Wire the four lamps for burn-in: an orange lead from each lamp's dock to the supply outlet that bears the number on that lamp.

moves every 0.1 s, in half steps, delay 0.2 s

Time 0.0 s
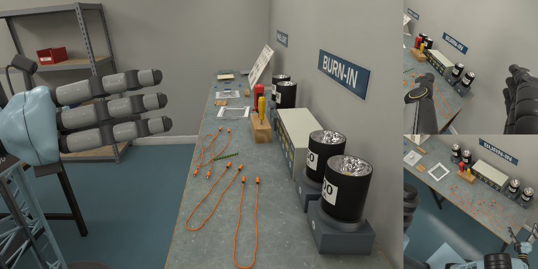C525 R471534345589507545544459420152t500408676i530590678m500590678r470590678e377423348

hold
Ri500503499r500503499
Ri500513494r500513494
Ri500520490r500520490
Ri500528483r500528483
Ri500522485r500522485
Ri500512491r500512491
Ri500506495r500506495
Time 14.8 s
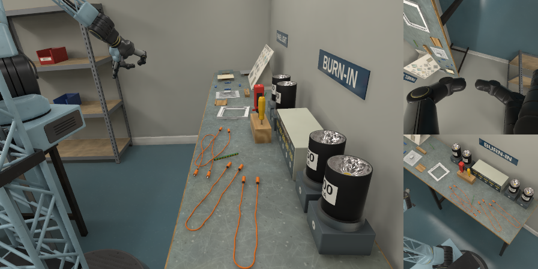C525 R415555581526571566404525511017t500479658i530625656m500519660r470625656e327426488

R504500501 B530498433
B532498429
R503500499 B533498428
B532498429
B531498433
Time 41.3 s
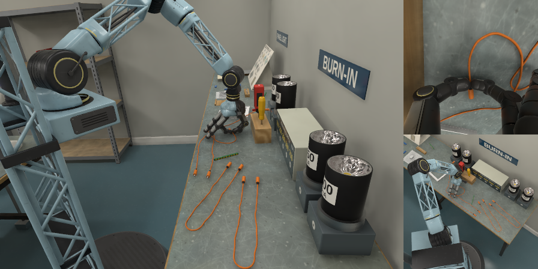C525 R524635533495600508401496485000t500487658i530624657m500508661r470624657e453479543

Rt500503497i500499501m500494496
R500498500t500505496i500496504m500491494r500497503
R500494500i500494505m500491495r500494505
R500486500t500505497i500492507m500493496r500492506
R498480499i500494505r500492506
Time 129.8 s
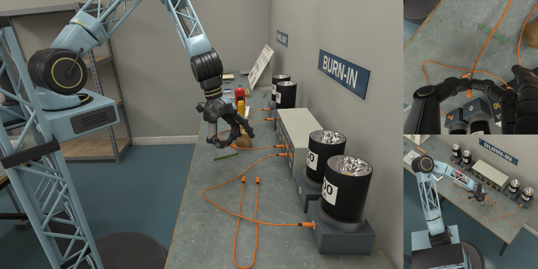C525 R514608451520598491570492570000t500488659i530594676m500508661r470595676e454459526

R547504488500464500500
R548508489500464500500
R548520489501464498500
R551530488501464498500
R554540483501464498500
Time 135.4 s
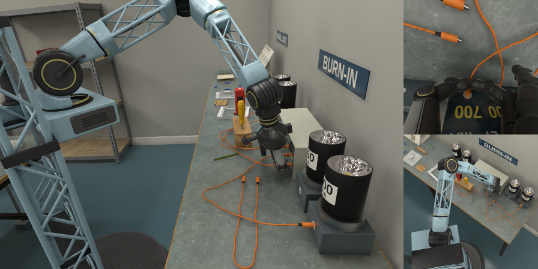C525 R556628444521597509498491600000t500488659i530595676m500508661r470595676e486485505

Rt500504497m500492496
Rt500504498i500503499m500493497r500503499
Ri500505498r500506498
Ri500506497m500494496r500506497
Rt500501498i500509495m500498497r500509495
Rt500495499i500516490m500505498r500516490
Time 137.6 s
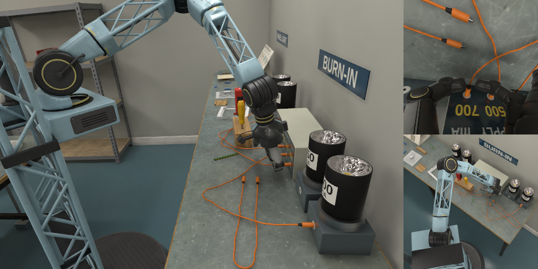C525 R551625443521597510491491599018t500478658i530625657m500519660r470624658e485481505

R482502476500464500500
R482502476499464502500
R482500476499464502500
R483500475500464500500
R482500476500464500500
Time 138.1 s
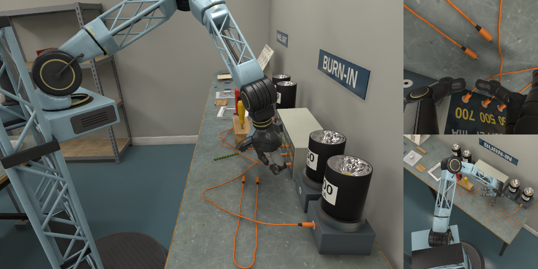C525 R546625437517597516460492591018t500478658i530625657m500519660r470624658e487480498

R482502476500464500500
R482502476500464500500
R483500475499464502500
R482500476499464502500
R482500476500464500500
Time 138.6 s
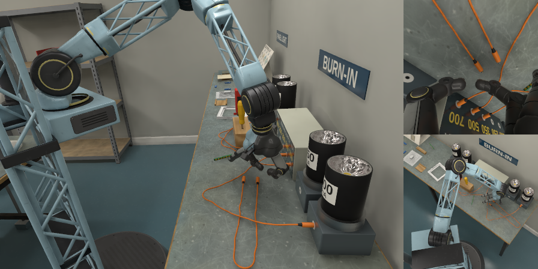C525 R541625431511597520432492572018t500478658i530625657m500519660r470624658e490480490

R482502476500464500500
R484502477500464500500
R483502479500464500500
R483502479500466500500
R485508483498470499500
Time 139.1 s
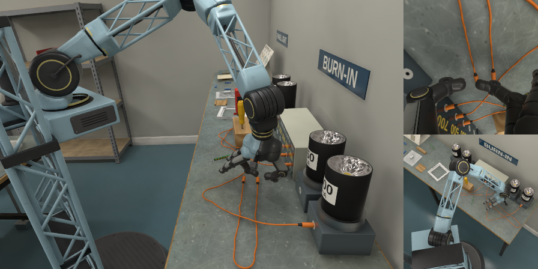C525 R537625425504597522413493548018t500478658i530625657m500519660r470624658e492481484

R489514491498476499500
R493520500499484502500
R495520504499490502500
R499518504
R501512506
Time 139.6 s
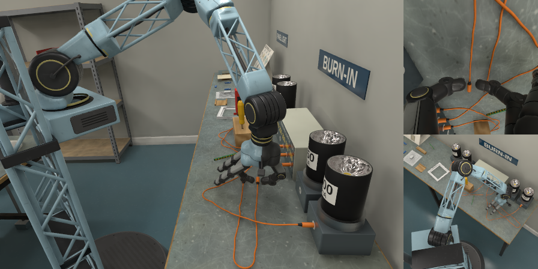C525 R533628421498598522402493521018t500478658i530625657m500519660r470624658e494483480

hold
hold
hold
R499500502
R501502506
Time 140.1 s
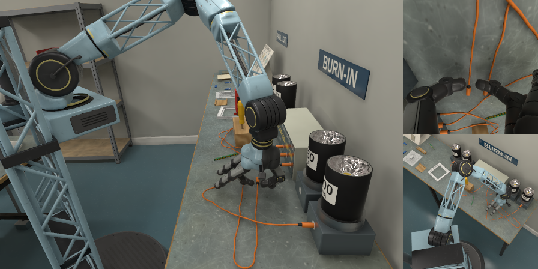C525 R533631422497598522402493519018t500478658i530625657m500519660r470624658e494484481

R502504508
R501506510
R501506510500502500500
R502504508
R502504508
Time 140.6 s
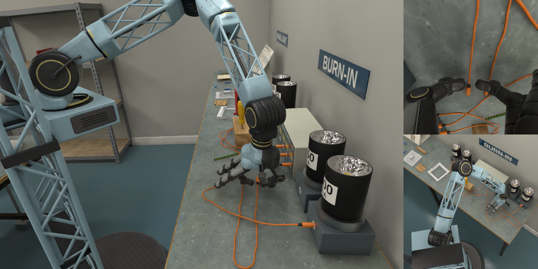C525 R533632424497598522402493519018t500478658i530625657m500519660r470624658e494485482

R502506508
R502506508500502500500
R502506508
R500506507
R501508506
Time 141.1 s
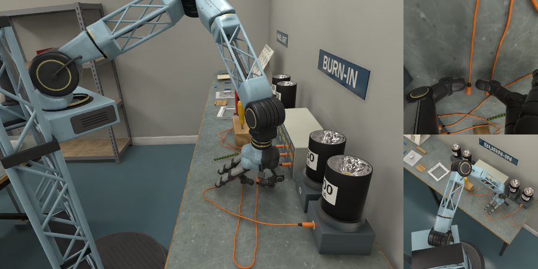C525 R533633426497598522402493521018t500478658i530625657m500519660r470624658e494486483

R501508503
R500508500
R500508500
R500506500
R500500500
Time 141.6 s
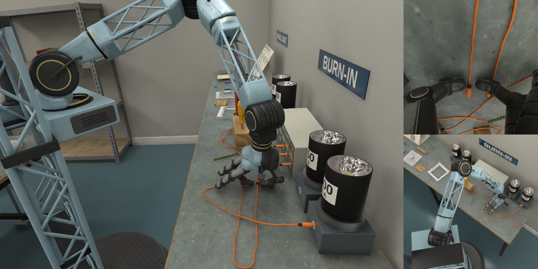C525 R534636427497598522402493521017t500478658i530625657m500519660r470624658e495487483

Rt500500501
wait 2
R499500502
Rt500500501
Rt500501501m500498500
R499498502t500505500m500495500
Rm500495500
Rt500505500m500495500
R500502500t500504500m500495500
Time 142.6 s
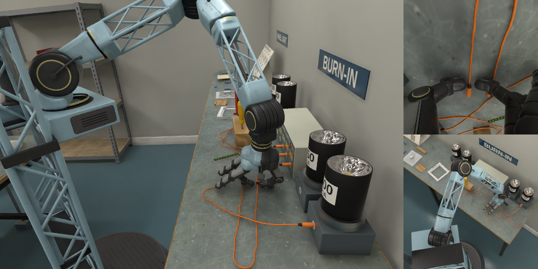C525 R534636427497598522402493521012t500481658i530625657m500516660r470624658e495487484

Rt500503500m500495500
Rt500504500m500495500
R498502499t500504500m500495500
Rt500504500m500495500
Rt500500499m500498498
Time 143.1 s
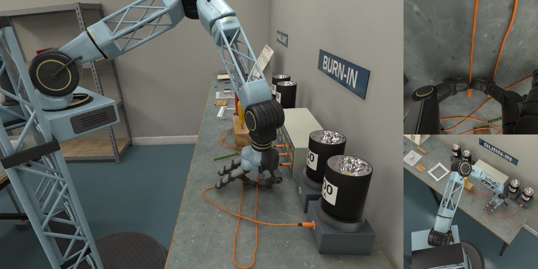C525 R534636427497598522402493521000t500486658i530625657m500509661r470624658e495487484

Rt500503498i500497503m500493496r500499501
Rt500504497i500494505m500492495r500495504
Rt500504498i500493506m500493496r500494505
R500498500i500492506r500495504
R500494500i500492506m500493496r500494505
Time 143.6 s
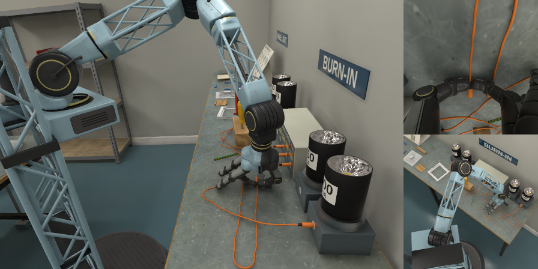C525 R534636427497598522402493521000t500487658i530621660m500508660r470621661e495487484

R500486500t500505498i500492506m500492496r500493505
R500478500t500504498i500492505m500493496r500492505
R500472500t500503498i500492505m500494497r500496503
R500466500i500493504r500495503
R499462502i500495503r500495503
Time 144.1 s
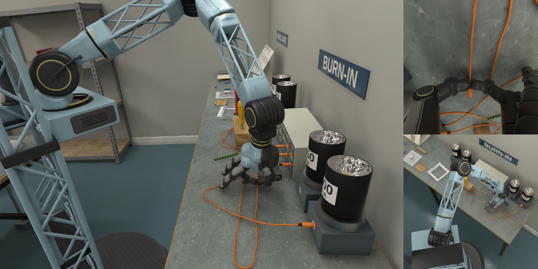C525 R533632427497598522402493521000t500487658i530609669m500508661r470610668e494485484

R499464502r500498501
R500478500r500497501
hold
Rr500496502
hold
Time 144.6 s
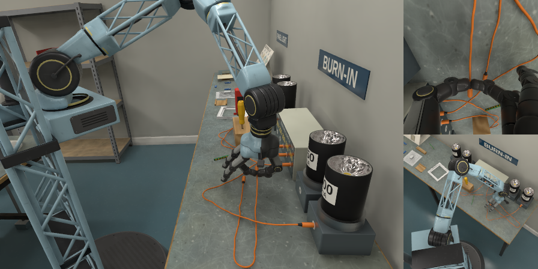C525 R533625427498598522402493521000t500487658i530603672m500508661r470606671e491479485

R500498500500502500500
R501498498502504501500
R501498496502508501500
R500500493502514501500
R502498489502522504500
R503496488501528506500
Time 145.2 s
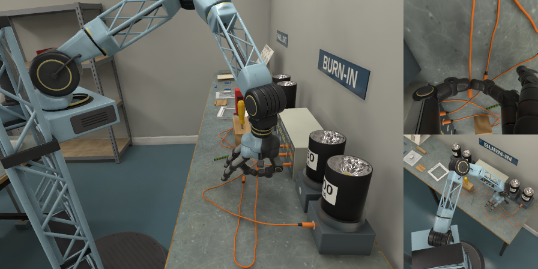C525 R534624427498597522403492524000t500487658i530603672m500508661r470603672e491479485

R504496483503532507500t500504498i500497502m500493496r500497501
R504498483503534507500t500505497i500495503m500492495r500495502
R503498481503536507500i500494503m500491495r500495503
R502496482503536507500t500506497m500490494r500496502
R502496482503534507500i500497501m500489494
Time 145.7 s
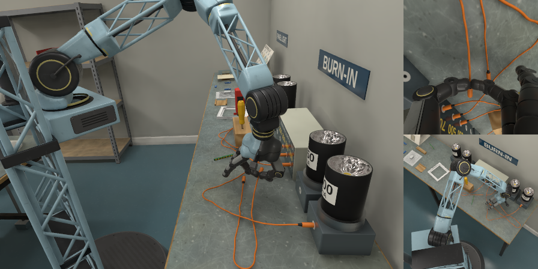C525 R535624423499597525413487548000t500487658i530601674m500508661r470600674e493481482

R505496482503534507500i500498501r500497501
R504496483504536505500i500498501
R504496483504536505500
R502496482504534505500
R503496481507534504500t500507496
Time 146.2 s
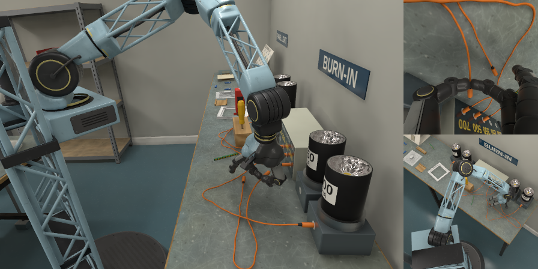C525 R536623418502596527435480574000t500487658i530596676m500508661r470595676e494483479

R503496481508536503500
R502496482506536502500
R502496482505534503500
R502496482508534503500
R502498482508534503500
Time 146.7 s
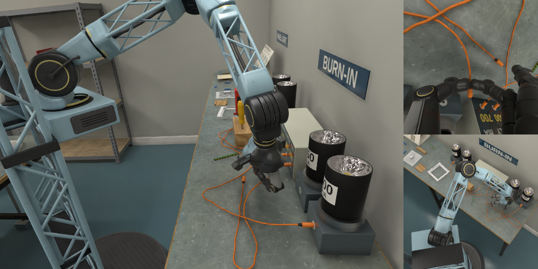C525 R537622414508595531464474590000t500487658i530595676m500508661r470595676e495483474

R504498483506534502500
R507500486505532503500
R516504487505526503500
R524510489503518502500
R526514493502510501500
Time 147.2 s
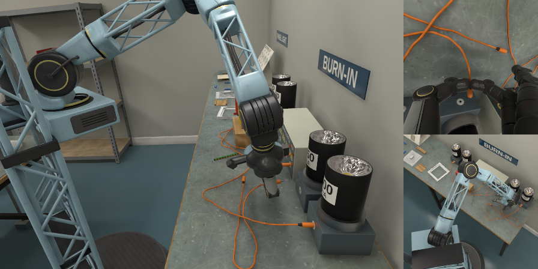C525 R538621409515593533495468594000t500487658i530595676m500508661r470595676e496483469

R525516495501504498500
R521514497t500506497m500491495
R516508498t500504498m500494496
Rt500503498i500502499m500495497r500503499
Ri500504498r500505498
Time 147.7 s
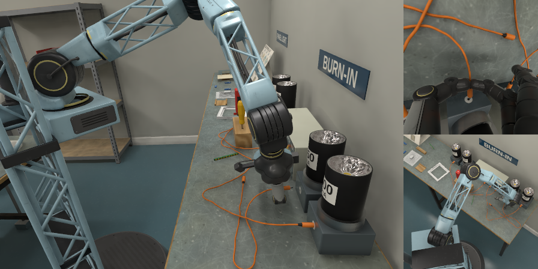C525 R544625407517593533504466594000t500487658i530595676m500508661r470595676e498488467

Ri500506497m500494497r500505498
Rr500504498
R500500500
R507504500
R516510498i500502499r500502499
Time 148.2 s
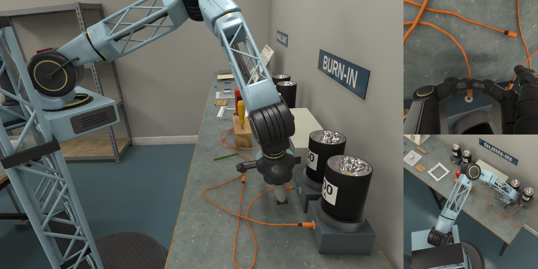C525 R545625407518593533504466594000t500487658i530600674m500508661r470600674e498488466

R514510500
R512506501
R509502501
R506504502
R506502502
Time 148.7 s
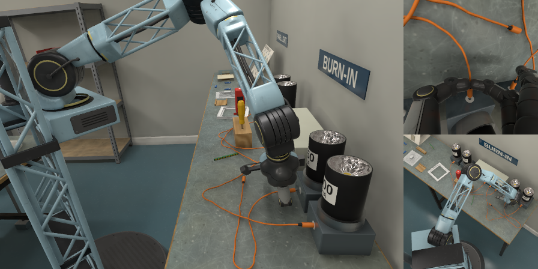C525 R548627407517593533504466594000t500487658i530602673m500508661r470602673e499490466

R504500501
hold
hold
hold
R503500499
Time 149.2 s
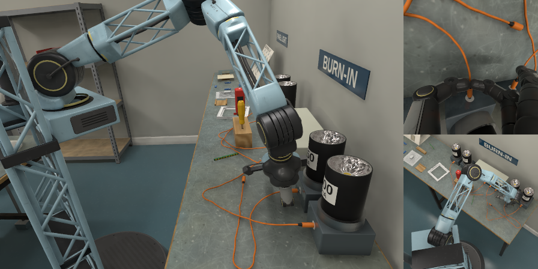C525 R550628407518593533504466594000t500487658i530602673m500508661r470602673e499491466

R503502499
R503502499
hold
Rt500504498
Ri500498501m500493496r500498501
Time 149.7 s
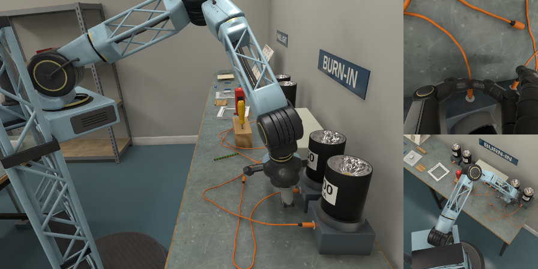C525 R550628407518593533504466594000t500487658i530602673m500508661r470602673e500492466

Rt500505497i500496502m500491495r500496502
R501498503t500506497i500495503r500495503
R502498504499498502500i500495502m500490494r500495502
R502498504499494502500t500507496m500489493
R503500507500494500500i500497501r500497501
R504498505500494500500
R506498506500494500500
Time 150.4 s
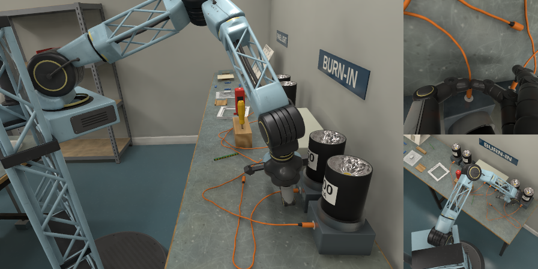C525 R550628408516593533501466594000t500487658i530596676m500508661r470596676e500492466

R507498504
R511500502
R512498501
R514498500
R514498500
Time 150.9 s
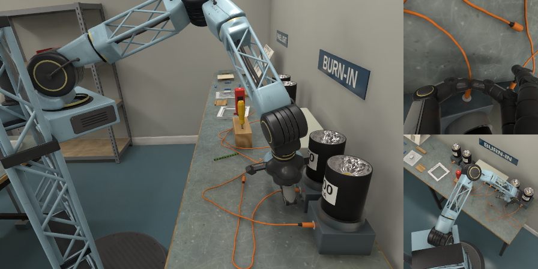C525 R551628408515593534499466594000t500487658i530595676m500508661r470595676e500492466

R514500500
R514500500
R514498500
R514498500
hold
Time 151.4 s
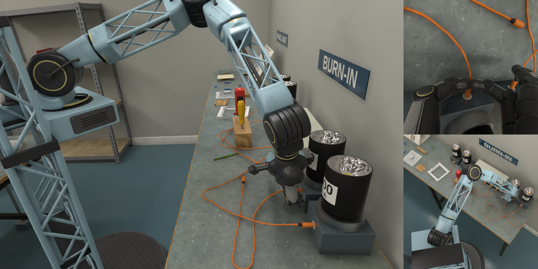C525 R552628408515593534499466594000t500487658i530595676m500508660r470595676e500493466

hold
R511498502e502506504
R506498502
R503500502
R499500502
R496500502
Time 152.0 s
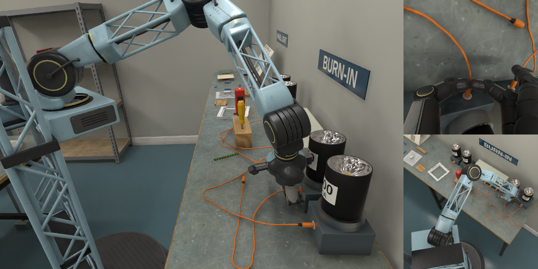C525 R552628408515593534499466594000t500487658i530595676m500508660r470595676e500493467

R494500501
Rt500505497m500492496
Rm500493496
R497500501m500492496
Rt500506497m500491495
hold
Rt500502497i500508496m500496496r500508496
Rt500496499i500517491m500505498r500517491
Rt500492500i500526484m500511499r500525485
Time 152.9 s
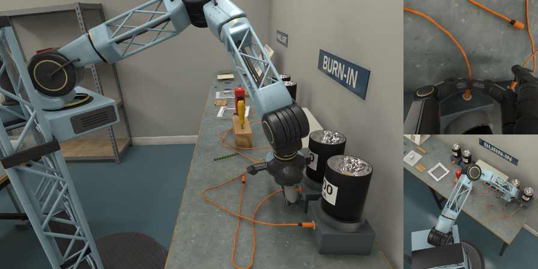C525 R552628408515593534499466594000t500487658i530595676m500508661r470595676e500493467

Rt500492501i500519487m500512501r500517489
Rt500494500i500514489m500508501r500514489
hold
Rt500499500
hold
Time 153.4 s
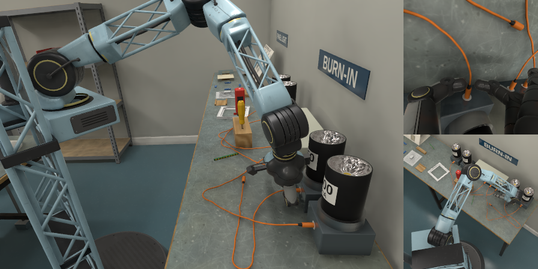C525 R552628408515593534499466594015t500480658i530621660m500519660r470619661e500493467

hold
hold
R494496501
R492492502500498500500
R486488503500496500500
R482488505498492499500
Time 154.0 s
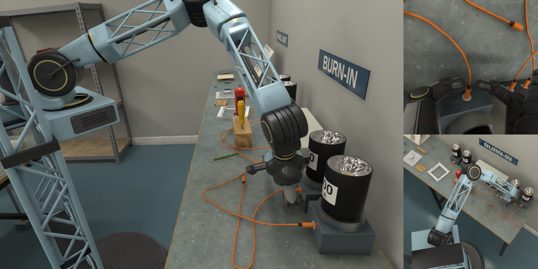C525 R551627408515593534499466594017t500479658i530625657m500519660r470624657e500493467

R477488506497484498500
R473490508497476498500
R473494511495470497500
R475500512492466497500
R474500514492464497500
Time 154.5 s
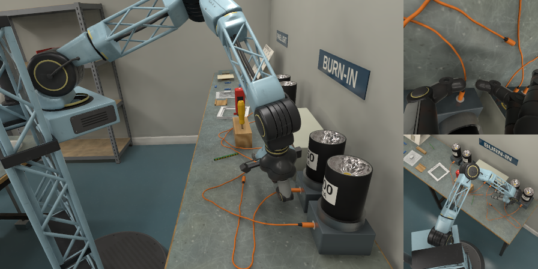C525 R545624410512593534484468594017t500479658i530625657m500519660r470624657e498489469

R476500515494464498500
R475500512494464498500
R475502512493464496500
R474500514493464496500
R474500514495464497500
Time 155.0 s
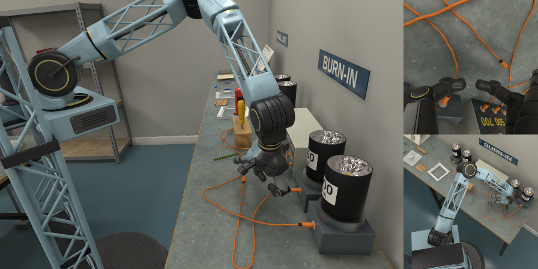C525 R538625413505595530452475584017t500479658i530625657m500519660r470624657e497487474

R475500512495464497500
R475502512496466495500
R474502514497466493500
R474500514497464493500
R475500512497464493500
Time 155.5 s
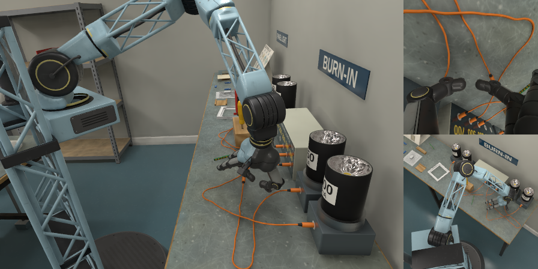C525 R531625417500596527426482565017t500479658i530625657m500519660r470624657e495483478

R475500512497464493500
R473502511497466493500
R475502512497466493500
R477508516496470495500
R483514518498476496500
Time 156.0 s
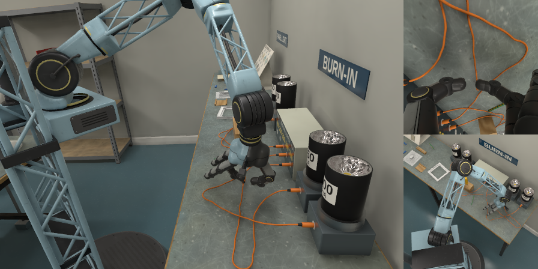C525 R524625420498597524407489536017t500479658i530625657m500519660r470624657e492479480

R489518517499482497500
R492520512498490499500
R496518509498496499500
R499514509
hold
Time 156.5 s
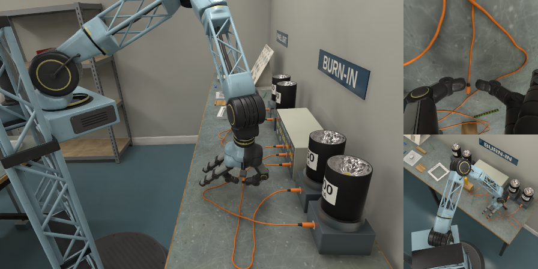C525 R521630424497598522402493520017t500479658i530625657m500519660r470624657e491478482

hold
hold
R502500501
R502502504
R503504507
R502504508500502500500
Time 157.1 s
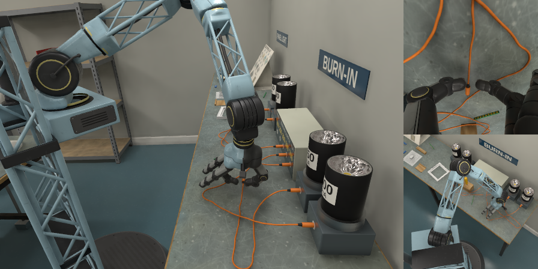C525 R521631425498598522402493519017t500479658i530625657m500519660r470624657e492479483

R502506508
R502506508
R503504509500502500500
R503504509
R502506508
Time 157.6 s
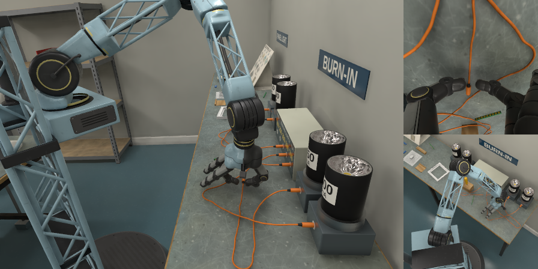C525 R521632427498598522402493520017t500479658i530625657m500519660r470624657e492480484

R503506507
R501508506500502500500e502510508
R501508506
R499510504
R500508500
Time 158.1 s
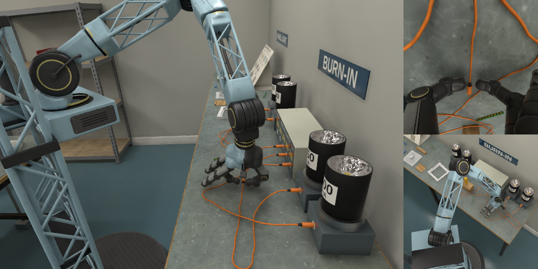C525 R522634429498598522403493522017t500479658i530625657m500519660r470624657e492481485

R498508499
R500506500
R500500500
hold
hold
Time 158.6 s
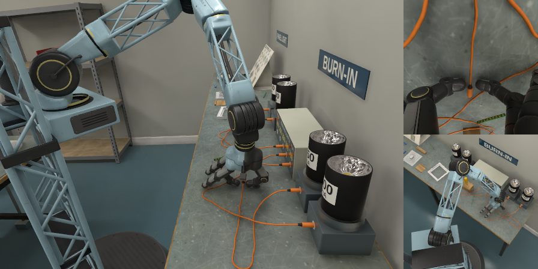C525 R522636429498598522403493522017t500479658i530625657m500519660r470624657e493483485

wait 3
R497500501t500502500m500498500
R496500502t500505500m500495500
hold
Rt500504500m500495500
Rt500504500m500495500
Rm500495500
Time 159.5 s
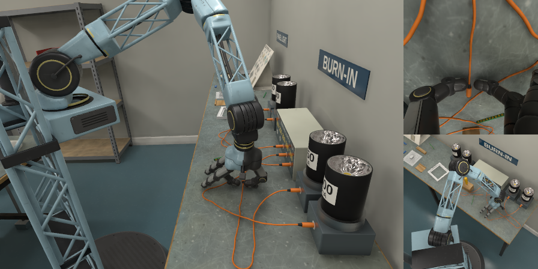C525 R522636430498598522403493522009t500483658i530625657m500515660r470624657e492482486

Rt500504500m500495500
Rt500504500m500495500
Rt500504500m500495500
Rt500505500m500495500
R500502500t500502498i500499500m500497498
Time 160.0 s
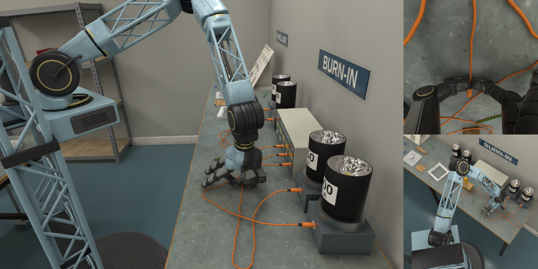C525 R522636430498598522403493522000t500487658i530625657m500509660r470624657e492482486

Rt500504497i500496504m500493496r500496504
R498500499i500493506r500493506
R498494499i500492506r500493506
R500486500t500505497i500494505m500492496r500494505
R500480500i500496503m500493496r500492506
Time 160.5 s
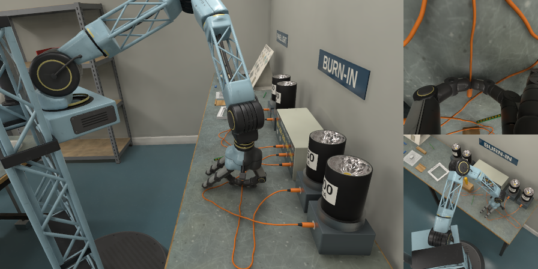C525 R522635429498598522403493522000t500487659i530619662m500509661r470620661e492482485

R500472500t500504498m500494497
R500466500
R500462500i500501499r500496502
R499464502r500497502
R500476500r500496502
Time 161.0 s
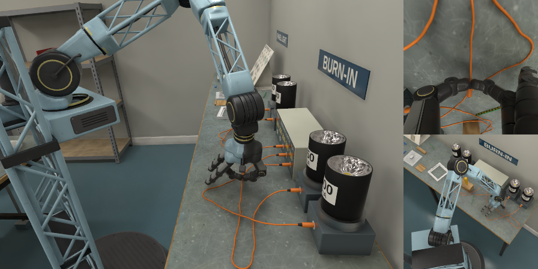C525 R522628429498598522403493522000t500487659i530610669m500509661r470611668e490478486

R500492500r500495503
Rr500496502
Rr500496502
hold
R502498504502502501500
